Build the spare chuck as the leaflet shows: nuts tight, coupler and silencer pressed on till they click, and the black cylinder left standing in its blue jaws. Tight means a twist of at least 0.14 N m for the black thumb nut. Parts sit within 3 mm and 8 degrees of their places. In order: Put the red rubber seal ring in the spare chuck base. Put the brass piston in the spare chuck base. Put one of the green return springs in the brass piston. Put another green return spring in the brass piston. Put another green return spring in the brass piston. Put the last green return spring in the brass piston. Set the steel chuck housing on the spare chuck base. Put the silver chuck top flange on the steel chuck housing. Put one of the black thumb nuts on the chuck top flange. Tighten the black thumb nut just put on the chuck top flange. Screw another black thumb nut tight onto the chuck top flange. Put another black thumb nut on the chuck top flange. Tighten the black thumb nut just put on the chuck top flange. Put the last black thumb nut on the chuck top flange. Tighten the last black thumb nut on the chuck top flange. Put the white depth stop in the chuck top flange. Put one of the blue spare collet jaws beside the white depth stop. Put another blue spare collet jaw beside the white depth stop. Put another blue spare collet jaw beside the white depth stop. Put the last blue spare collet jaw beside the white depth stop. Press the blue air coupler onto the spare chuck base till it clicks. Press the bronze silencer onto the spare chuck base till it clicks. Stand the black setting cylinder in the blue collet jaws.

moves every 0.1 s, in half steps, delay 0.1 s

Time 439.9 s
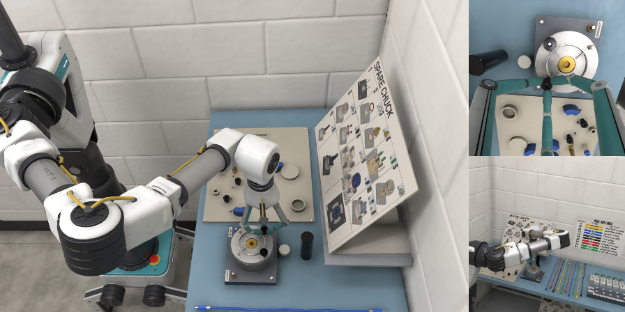C550 R493751395500600500418499557015t500485698i512506699m489507699e426651338

R498496501498636501500
R498496501498636501500
R498496501498636501500e501496502
R496496502499636498500
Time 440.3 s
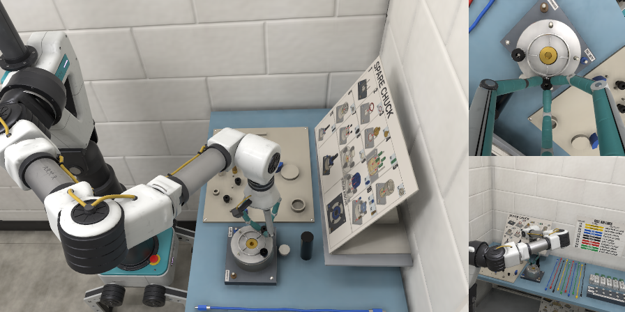C550 R493751395499600500482500598015t500485698i512506699m489507699e426651339

R496496502499636498500
R496498502500636500500e500500500
R496498502500636500500
R496496502500636500500t500511496i482492493m517489492e501496502
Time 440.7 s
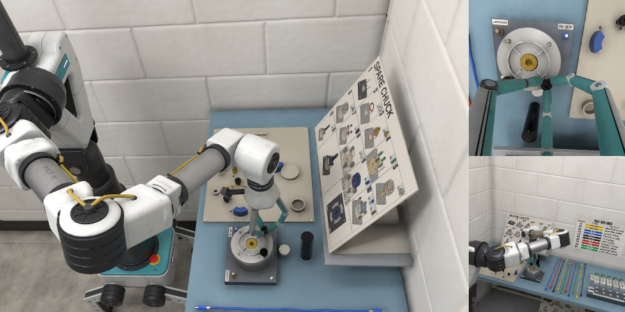C550 R493751395500600500558500582015t500485698i512506699m489507699e426650339

R496496502500628500500
R496496502500592500500
R496496502500550500500
hold
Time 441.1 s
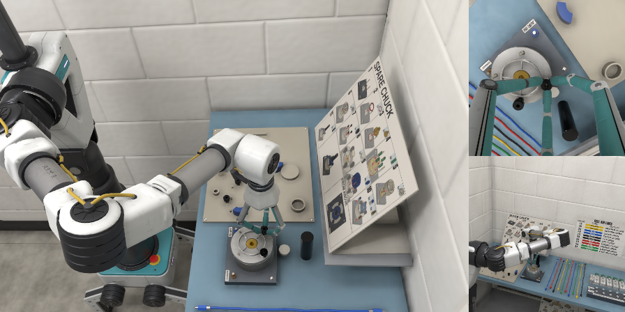C550 R494751395500600500596500529015t500486698i512507699m489507699e426650339

hold
hold
hold
R496496502500494500500t500505499i491496497m509494497
R495496503500488500500t500499500i500499500m501500500
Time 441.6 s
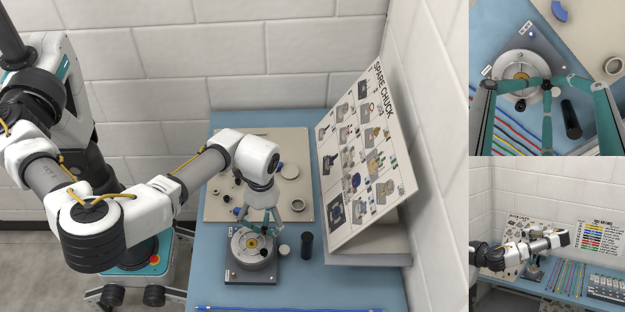C550 R493751395500600500597500525015t500486698i511507699m489507699e426650339

R495496503500484500500i501500500m499500500
R496496505500484500500t500498500i501500500m499501500e501496502
R497498504500488500500
Rt500499500
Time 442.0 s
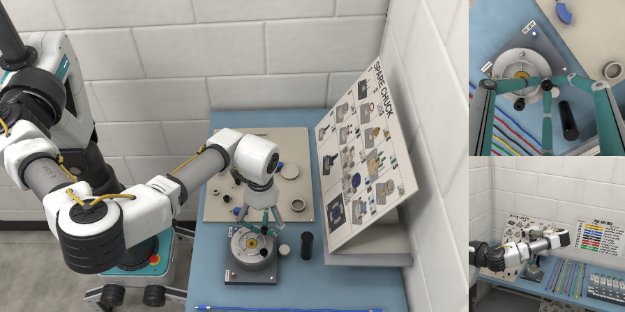C550 R493751395500600500595500532019t500484698i513508699m486509700e426650339

Rt500501500m501499499
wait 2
Rt500499501i498499500m499500500
R498496501t500502501i496498500
Rt500503501
Rt500504500i500501500
Rt500504499i494497498m505497499
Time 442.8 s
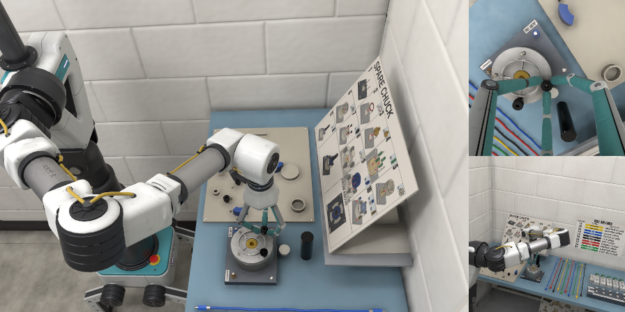C550 R493751395500600501594500535018t500485699i512507700m485509699e426649339

Rt500512495i482490492m516491494
Rt500515494i477486490m520488492
R499498503500504500500i478487490m519489492
R498496501500516500500t500517494i476486489m521488491
R498496501498530501500t500519492i474485487m524486489
R498496501498538501500t500517493i476487489m522488490
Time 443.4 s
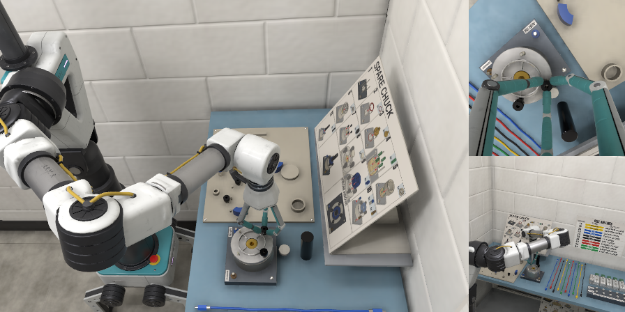C550 R493751395500600501595500532014t500487699i511506699m487508699e426649339

R498496501500542500500t500518493i473485487m523485489
R498496501499544498500t500516494i475488489m519486491
R498496501499544498500t500514495i477491491m515487493
R498496501500544500500e501496502
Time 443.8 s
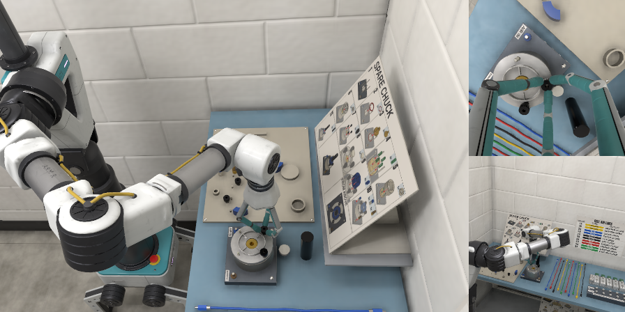C550 R493751395499600501600501509014t500487698i512505699m489509698e426650339

R498496501500544500500t500516494i474489488m518485491
R498496501500544500500t500514495i476491490m516486493
R496496502500544500500t500516494i474490489m518485492
R496496502500536500500t500519493i471488487m521483490
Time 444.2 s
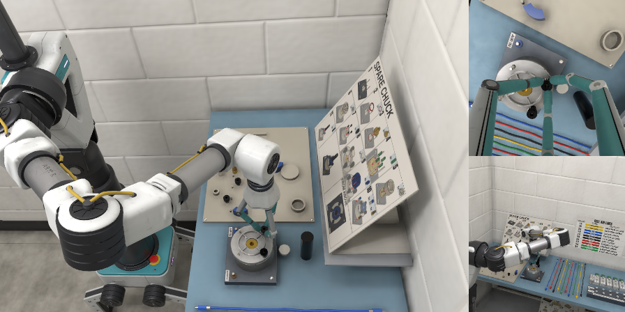C550 R493751395500600501599500484014t500487698i512505699m489509698e426649339

R498496501500528500500t500521492i468487485m523481488
R498496501498520501500t500514495i476492490m515485492
R498496501498518501500t500516494i473490488m518484491
R496496502500516500500t500518493i470489487m520482490
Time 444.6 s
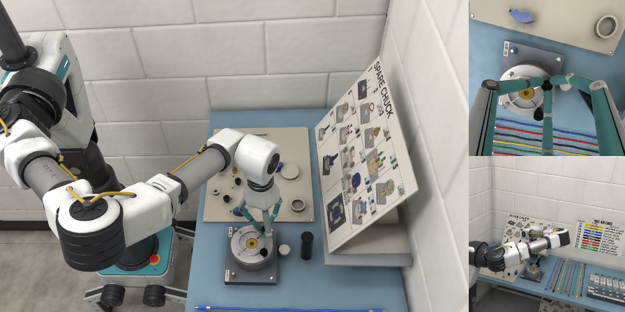C550 R493751395500600501594501466014t500487698i512505699m489509698e426649339

R496496502500516500500t500521492i468487485m523481488
R496496502499514498500
hold
R496496502500506500500m523480488
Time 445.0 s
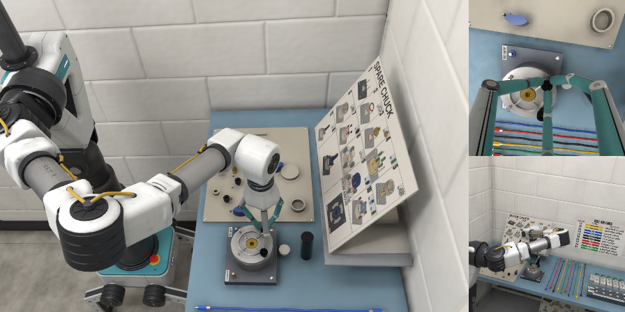C550 R493751395500600501590501457014t500487698i511505699m489508698e426649339

R498496501500506500500
R498496501500506500500
R496496502500508500500
R496496502500510500500t501520492i467488485
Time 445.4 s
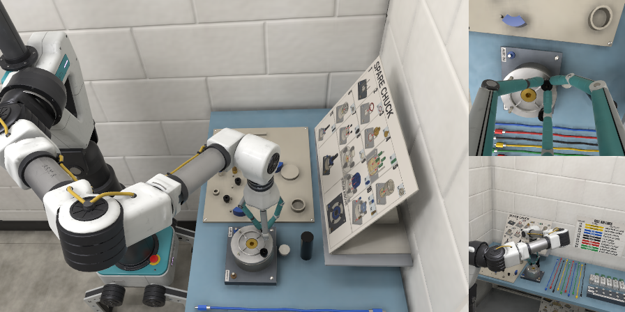C550 R493751395500600500589500454014t500487698i511505699m489508698e426649339

R496496502500512500500
R496496502500512500500
R496496502498510501500
R498496501498508501500
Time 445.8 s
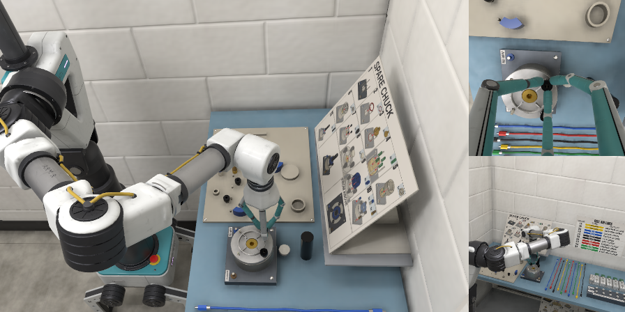C550 R493751395500600501586500449014t500487698i511505699m489509698e426649339

R498496501500506500500t501520492i467489485m522479487e501494502
R496496502500506500500
R496496502500506500500
R496496502500506500500
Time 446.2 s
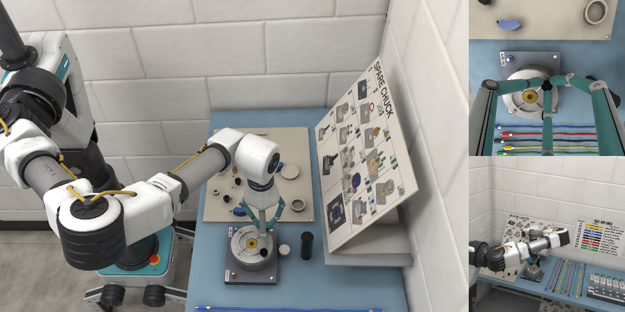C550 R493751395500600500584501445014t500487698i511506699m489508698e426649339

R496496502500506500500
R496498502500500500500
hold
Rt501520493m522478488
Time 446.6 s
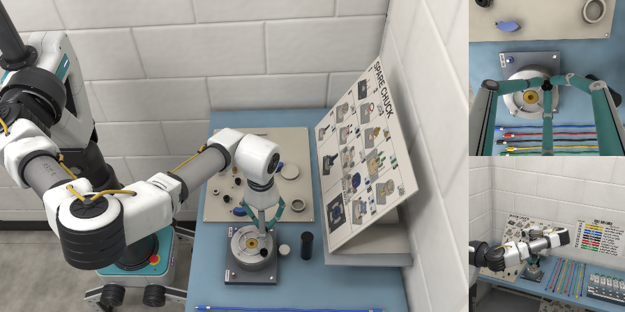C550 R493751395500600500582501443014t500488698i511506699m489509698e426648339

hold
hold
R496496502500504500500
R496496502500508500500t501520493i466490485
R496496502500508500500t501520492
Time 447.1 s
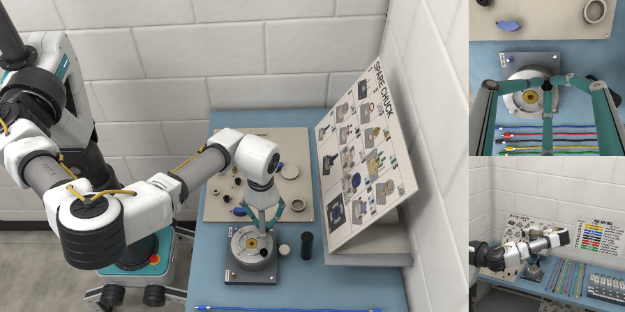C550 R493751395500600500583501444014t500487698i511506699m489508698e426648339

Rt501520493m521477488
Rt501520493
Rt501520493
Rt501520492
Rt501520492
Rt501510497i482495494m511488495
Rt500500501i500500501m500500501
Rt500499500i501500500m499500500
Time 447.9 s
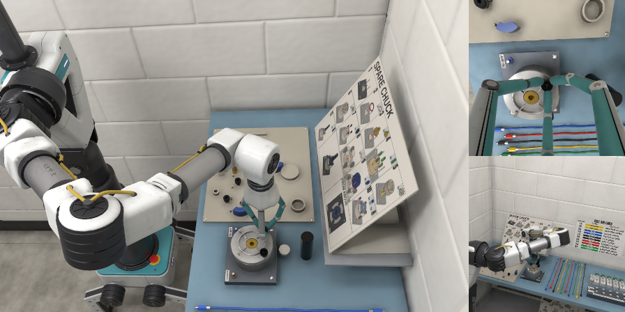C550 R493751395500600501581501442015t500487698i512506699m488509699e426648339

Rt500499499i501501499m498500499
R498498501t500498499i500501499m498500499
Rt500497500i501502500m498500500
Rt500493501i507506500m494503501
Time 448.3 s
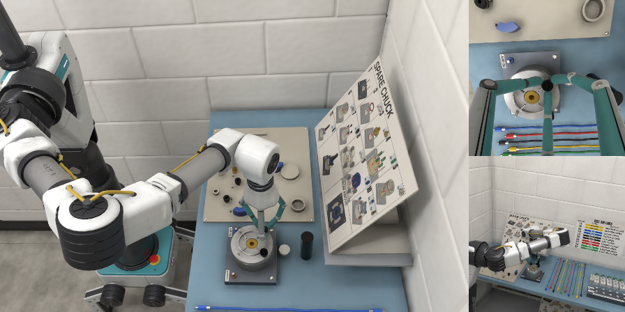C550 R493751395499600501581501441020t500485698i515507699m486510698e426648339

Rt500493501m494502501
Ri504503500
hold
Rt500499500m499500500
hold
R497488504
R495474507
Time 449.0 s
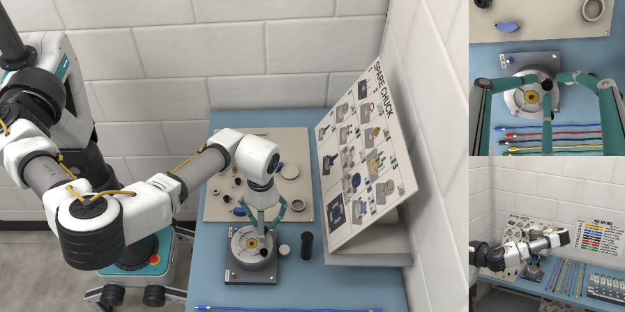C550 R493751395499600501581501441035t500477699i521512699m480512699e426648339

R487462518500496500500
R473462535500488500500
R461474553500472500500
R449492569500454500500e511494512
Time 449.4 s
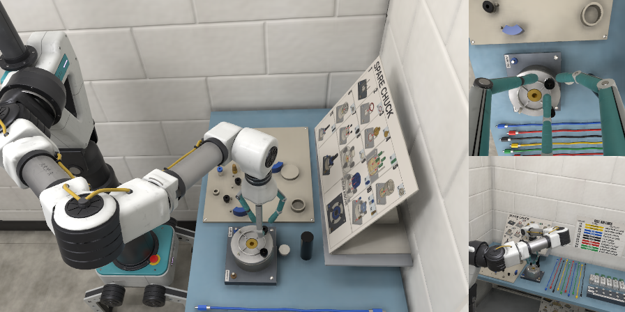C550 R492746397500600501582501443035t500477699i521512699m480512699e426647339

R445506575497440499500e514496513
R445514575499432498500e519500519
R447516574500428500500e522506520
R448514572500428500500e519502519
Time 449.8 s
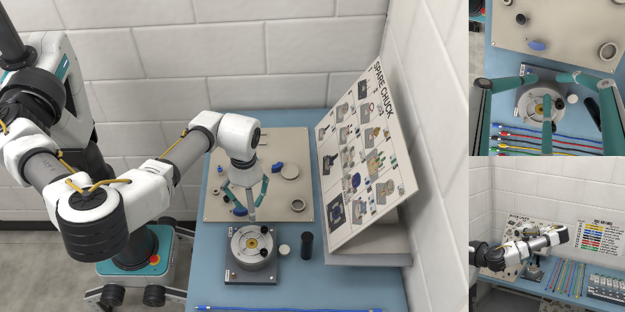C550 R483746409500600500596500471035t500477699i521512699m480512699e428645341

R448514572500428500500
R446516573500428500500
R447518574500430500500
R447526574501438502500
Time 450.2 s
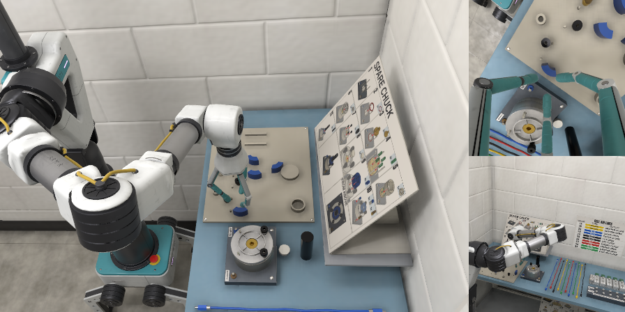C550 R475749421500600499599500513035t500477699i521512699m480512699e432646346

R455532563501452502500
R467536543501472502500
R482530521500488500500
R491518509
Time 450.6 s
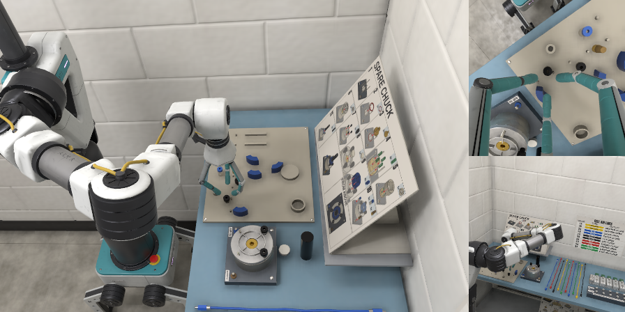C550 R467754431500600500591500542035t500477699i521512699m480512699e438649351

hold
hold
hold
R496508502500498500500
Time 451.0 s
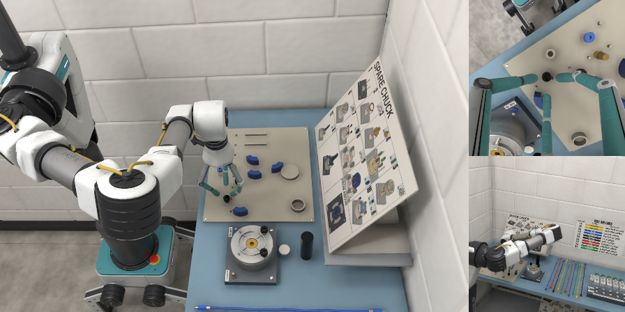C550 R467757432500600500590500543035t500477699i521512699m480512699e439650352

R496522502e502508499
R496538502
R499546503
R498544501500498500500
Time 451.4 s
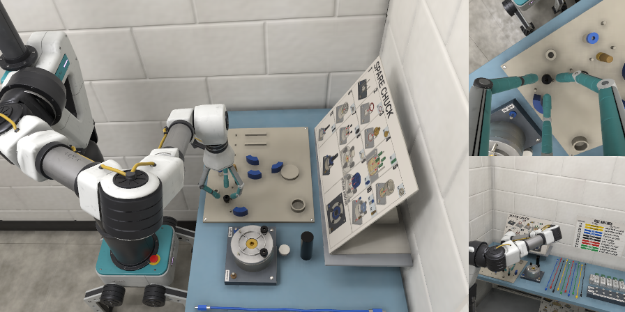C550 R466761432500600500590500544035t500477699i521512699m480512699e439651353

R498534501
R496520502
hold
hold
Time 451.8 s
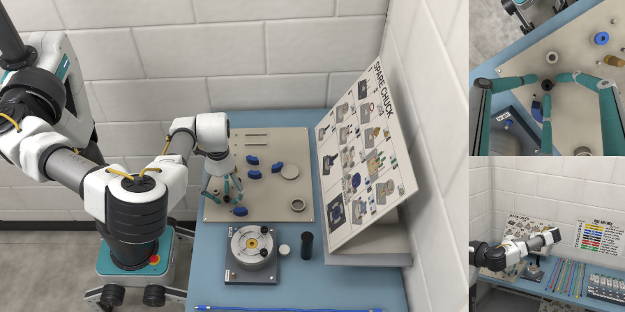C550 R466767432500600500589500545035t500477699i521512699m480512699e441655353

hold
Rt500502500i498499500m502499500
Rt500504500i496498500m504497500
Rt500504500i496498500
Rt500504500i496498500m504498500
Rt500504500i496498500m504498500
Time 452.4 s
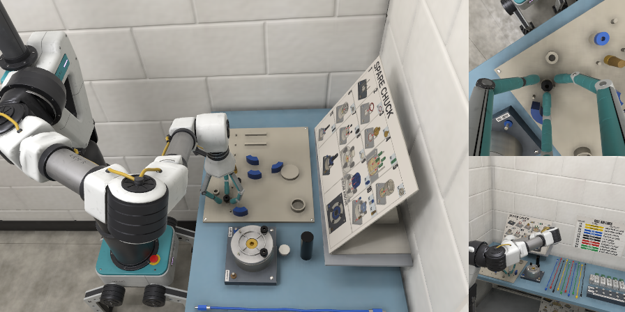C550 R466767432500600500589500545027t500480699i517510699m483510699e441656353

Rt500504500i496498500m504498500
Rt500504500i496497500m504498500
Rt500504500i496497500m504497500
Rt500501500i497498499m503498499
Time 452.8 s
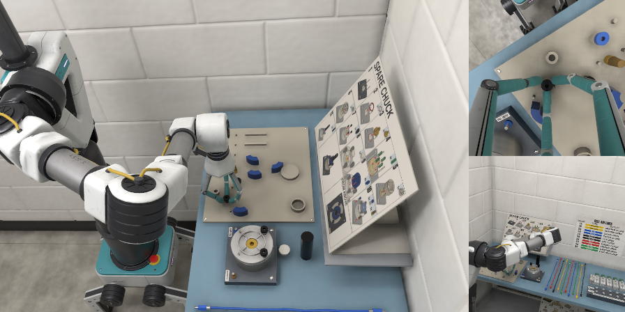C550 R466767432500600500589500545018t500485699i513508700m487508700e441656353

Rt500505498i492496497m508495497
Rt500509496i487493494m513493494
Rt500511496i486492494m514492494
R499496503i487493495
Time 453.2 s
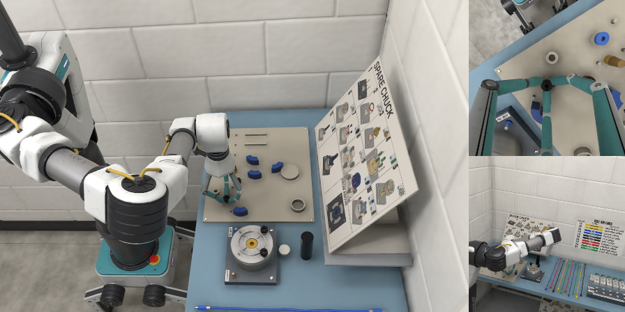C550 R466767432500600500589500545015t500486699i512507699m488507699e441656353

R498482501m513492495
R500466500499498498500
R500444496499486498500
R500430491500470500500e479454482
